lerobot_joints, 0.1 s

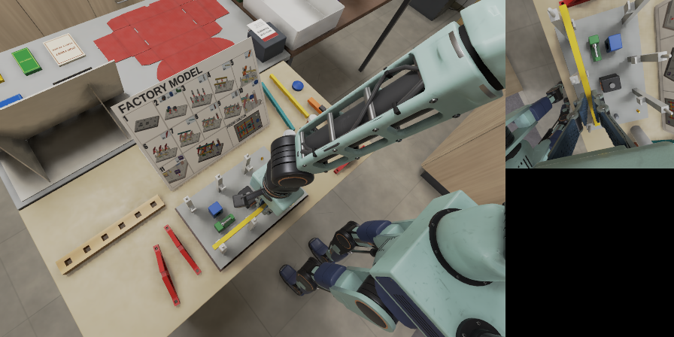R joints -24 34 13 123 -17 24 -41, 357 227 126, 0 0 -100, 100 1 0, 11. Torso joints 455. Base. Camera 295 400 741, 24 -32 -92, -63 -77 10
{"j1.pos": -23.7, "j2.pos": 33.7, "j3.pos": 12.8, "j4.pos": 123.3, "j5.pos": -17.4, "j6.pos": 24.3, "j7.pos": -40.6, "grip.pos": 8, "t1.pos": 455.1, "forward.pos": 0.0, "left.pos": 0.0, "turn_left.pos": 0.0}

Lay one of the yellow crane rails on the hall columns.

{"j1.pos": -23.9, "j2.pos": 34.2, "j3.pos": 12.5, "j4.pos": 123.5, "j5.pos": -17.6, "j6.pos": 23.6, "j7.pos": -40.3, "grip.pos": 0, "t1.pos": 455.1, "forward.pos": 0.0, "left.pos": 0.0, "turn_left.pos": 0.0}
